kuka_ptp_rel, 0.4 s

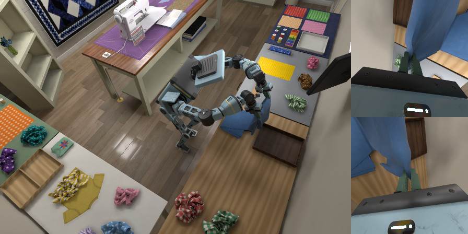R joints 140 18 -85 69 -103 85 -37, 689 -107 346, 58 1 -82, 82 -4 58, 9. L joints 139 17 -84 66 76 -84 -44, 700 110 343, 58 0 -82, -82 4 -57, 8. Torso joints 373. Base. Camera 642 -1068 1576, -33 46 -82, 87 49 -8

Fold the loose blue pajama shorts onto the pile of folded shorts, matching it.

R: PTP_REL {A1 0.05, A2 0.00, A3 0.01, A4 0.12, A5 -0.01, A6 0.06, A7 0.10}
R: GRIP(6.0)
L: PTP_REL {A1 0.03, A2 0.14, A3 0.02, A4 0.23, A5 0.01, A6 -0.04, A7 0.09}
L: GRIP(6.3)
SET_base({forward -11.4, left 15.9, turn_left 0.00})
